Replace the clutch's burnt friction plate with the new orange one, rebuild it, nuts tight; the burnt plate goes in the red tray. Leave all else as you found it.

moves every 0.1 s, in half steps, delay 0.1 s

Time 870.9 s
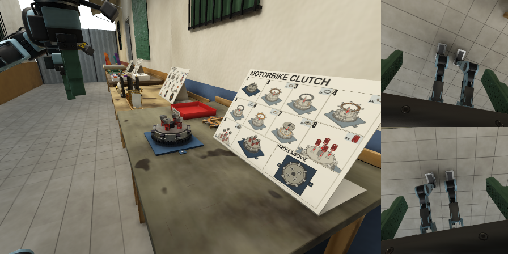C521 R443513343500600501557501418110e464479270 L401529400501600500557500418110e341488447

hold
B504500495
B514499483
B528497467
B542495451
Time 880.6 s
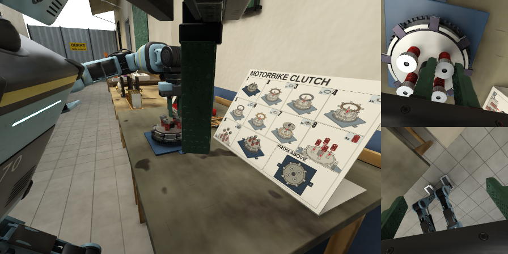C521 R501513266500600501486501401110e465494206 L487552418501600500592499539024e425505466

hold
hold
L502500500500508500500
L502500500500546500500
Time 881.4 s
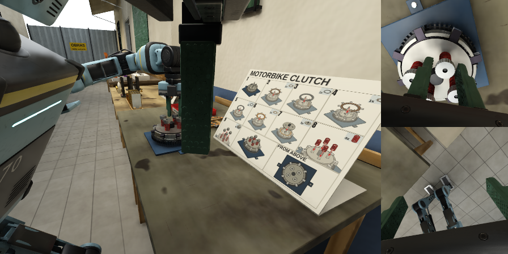C521 R500513266500600501486501401110e465494206 L487552418500600500597500475032e426506466

L500500500500614500500
L500500498498612500500e500500500
L500502500498612500500
L500500500500612500500
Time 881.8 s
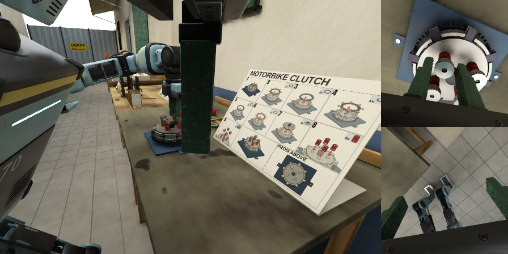C521 R500513266500600501486501401110e465494206 L487552418500600500546500411032e426507466

L500500500500612500500
L502500500498612500500e502506500
L500500500498614500500
L500500500500614500500e500500500
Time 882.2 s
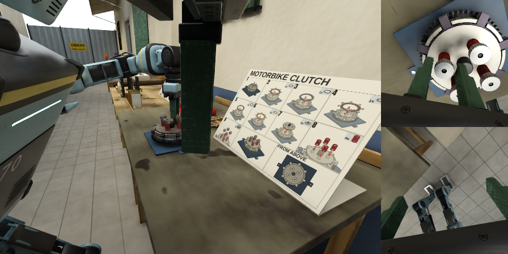C521 R500513266500600501486501401110e465494206 L487552418500600500465500406032e427509466

L500500500500612498500
L500500500500612500500
L500500502500612500500
L500500500500612500500e498502500
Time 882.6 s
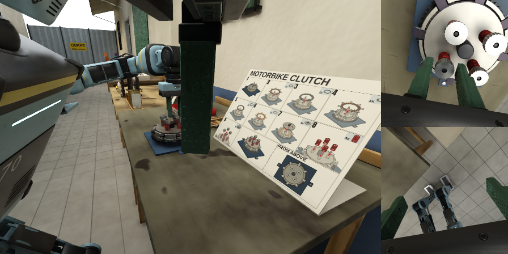C521 R500513266500600501486501401110e465494206 L487552418500600500407500463032e427510466

L500500500498612500500
L500500500498612500500
L500500500500614500500e502504502
L500500500500612500500
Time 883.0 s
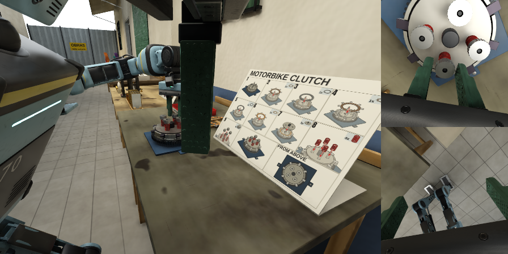C521 R500513266500600501486501401110e465494206 L487552418500600500410500544032e427511466

L500500500500612500500
L500502500498612500500e498504502
L500500500498612500500
L500500500500612500500
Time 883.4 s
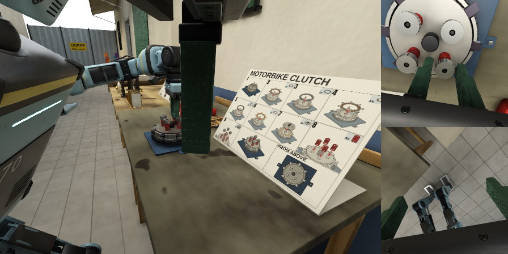C521 R500513266500600501486501401110e465494206 L487552418500600500473500596032e427512466

L500500500500606498500e500502500
L500500500500566500500
L500498500500524500500
hold
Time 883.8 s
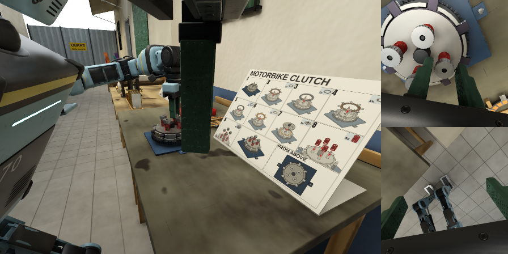C521 R500513266501600501486501401110e465494206 L487552418500600501533500594032e427513466

L500500500500500500478
hold
hold
hold
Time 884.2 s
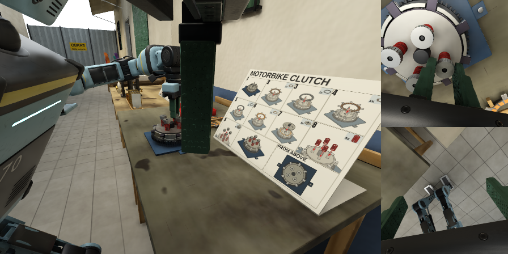C521 R500513266500600501486501401110e465494206 L487552418500600501533500594024e428513466

L500500500500492500500
L500500500500452500500
L500500500500412500500
L500500500500392500500e496494502
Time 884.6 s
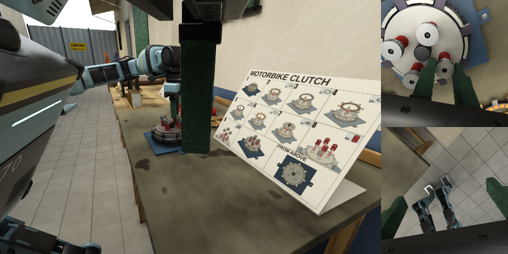C521 R500513266500600501486501401110e465494206 L487552418500600500510500599024e428513466

L500500500500388500500
L500500500500388500500
L500500500502386500500e498494502
L500500500502386500500
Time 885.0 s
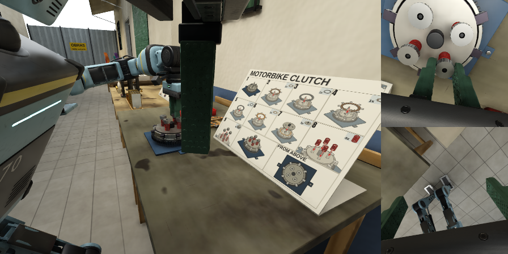C521 R500513266500600501486501401110e465494206 L487552418500600500434500575024e427512466

L500500500502386500500
L500500500502388500500e500492500
L500500500500388500500
L500500500500388502500
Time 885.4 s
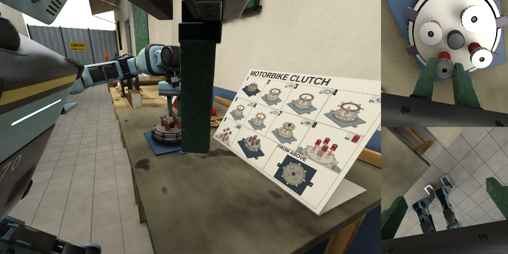C521 R500513266501600501486501401110e465493206 L487552418500600500400500501024e427511466

Re500502502 L500500500500388502500e500492498
L500500500500386500500
L500500500500386500500
L500500500500388502500e502494498
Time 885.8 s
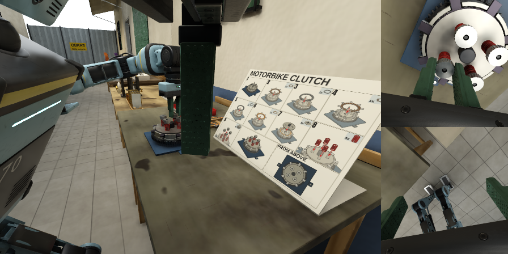C521 R500513266500600501486501401110e465494206 L487552418500600500433500426024e426509466

L500500500500388502500
L500500500502388500500e500488498
L500500500502386500500
L500500500500388500500
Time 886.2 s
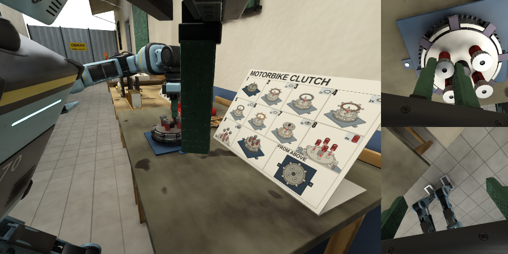C521 R500513266500600501486501401110e465493206 L487551418500600500510500400024e426508466

L500500500500386500500
L500500500502386500500e500490498
L500500500502388500500
L500500500500388502500
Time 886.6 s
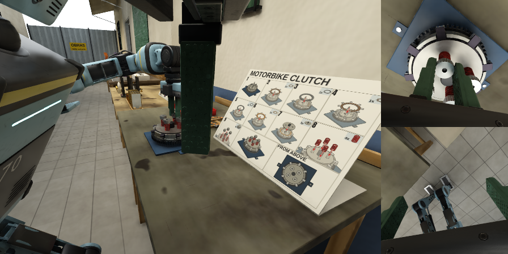C521 R500513266500600501486501401110e465493206 L487551418500600500581500441024e426507466

L500500500500388502500e500490498
L500500500502388502500
L500500500502394500500
L500500500500432500500
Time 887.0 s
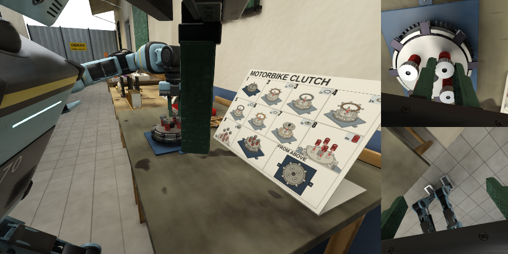C521 R500513266500600501486501401110e465494206 L487551418500600500598500519024e426505466

L500500500500476500500
hold
hold
L500500500500500500510
L500500500500500500508
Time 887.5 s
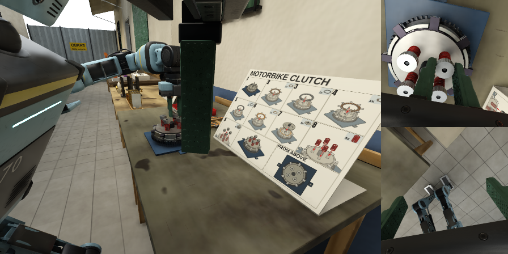C521 R500513266500600501486501401110e465494206 L487551418500600500592500539024e426505466

hold
hold
L500500500500508500500
L500500500500546500500e500498500
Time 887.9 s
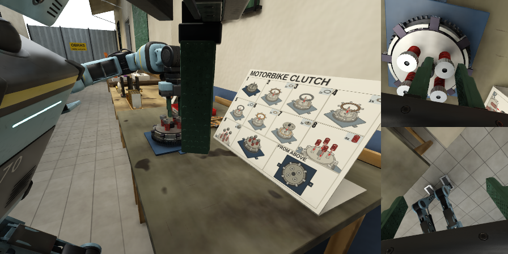C521 R500513266500600501486501401110e465494206 L487551418500600500592500539032e426505466

L500500500500588500500
L500500500500610500500
L500502500500614500500e502506500
L500500500498612500500
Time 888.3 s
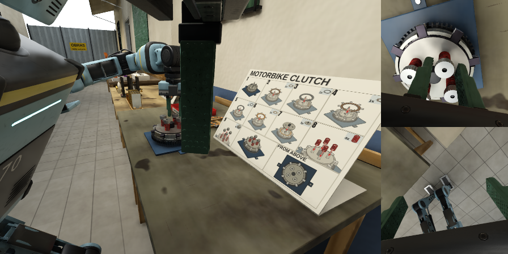C521 R500513266500600501486501401110e465493206 L487551418500600500599500485032e426506466

L500500500498612500500
L500500500500612500500e502506500
L500500500500612500500
L500500500500614500500e500500500
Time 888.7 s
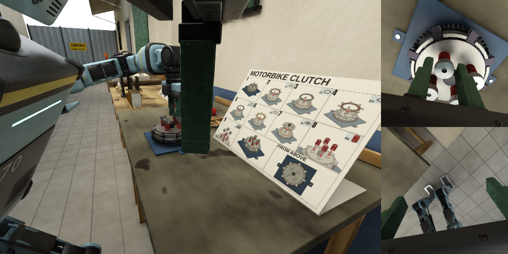C521 R500513266500600501486501401110e465493206 L487552418500600500555500417032e426507466

L500502500500612500500
L500500500500612500500
L500500500500612500500
L500500500500612500500e504502498
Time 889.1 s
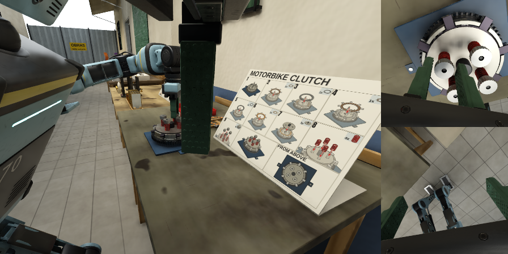C521 R500513266500600501486501401110e465493206 L487552418500600500475500403032e426509466

L500500500500612500500
L500498500498614500500
L500500500498612500500e500504500
L500502500500612500500
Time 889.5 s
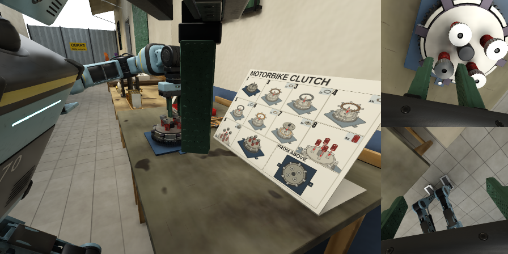C521 R500513266500600501486501401110e465493206 L487551418500600500411500454032e427510466

L500500500500614500500
L500500500500614500500e504506500
L500500500500612500500
L500500500500612500500e502502500
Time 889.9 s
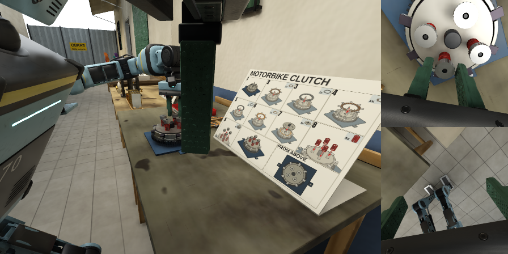C521 R500513266500600501486501401110e465493206 L487551418500600500406500535032e427511466

L500500500498612500500
L500500500498612500500
L500500500500612500500e498502502
L500500500500612500500
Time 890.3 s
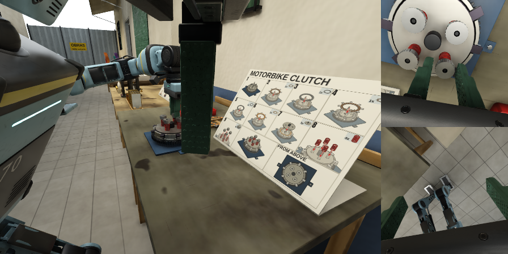C521 R500513266500600501486501401110e465493206 L487551418500600500463500593032e427512466

L500500500498604500500
L500502500498568500500
hold
hold
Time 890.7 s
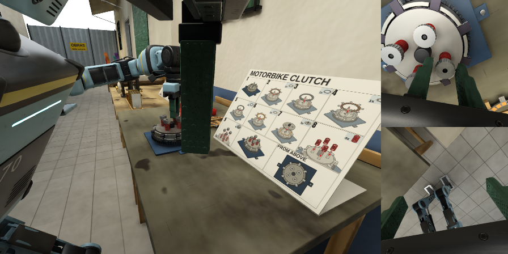C521 R500513266500600501486501401110e465493206 L487552418500600500532500595032e428513466

L500498500500500500478
hold
L500500500
hold
